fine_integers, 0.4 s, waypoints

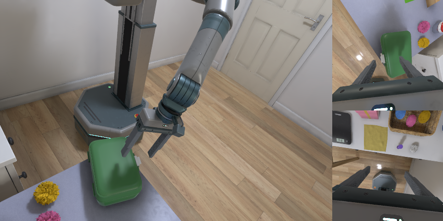R 687 26 399, 0 0 -100, 0 -100 0, 128. L 441 780 107, 31 -12 -94, 88 -34 33, 87. Camera 747 1062 666, -61 -45 -65, -72 66 22
68675,2592,39902,31406,-8,-35,12800,44094,77988,10729,23500,16128,2678,8719

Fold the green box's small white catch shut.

68575,2760,39915,31391,-19,-40,12800,40266,79416,19186,23472,16143,2580,12719
